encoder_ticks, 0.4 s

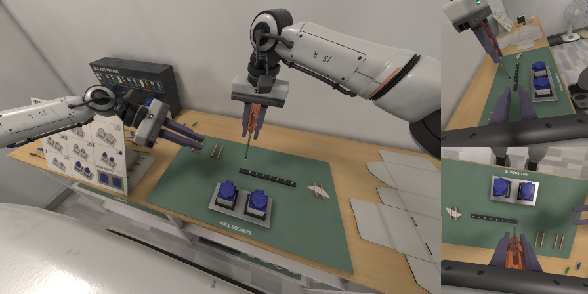R joints 97 -1 -84 62 -86 99 -116, 506 42 231, 0 0 -100, 0 100 0, 25. L joints 47 81 -52 117 -54 48 -69, 431 187 215, 26 -79 -55, -96 -18 -19, 20. Torso joints 377. Base. Camera 145 25 545, 64 21 -74, 31 -95 0
3155,2034,1092,2750,1066,3170,725,25,2588,2971,1451,3384,1435,2589,1267,20,377,0,0,2048

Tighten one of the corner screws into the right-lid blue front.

3165,2038,1101,2777,1075,3181,704,0,2588,2972,1451,3385,1435,2588,1267,20,377,0,0,2048
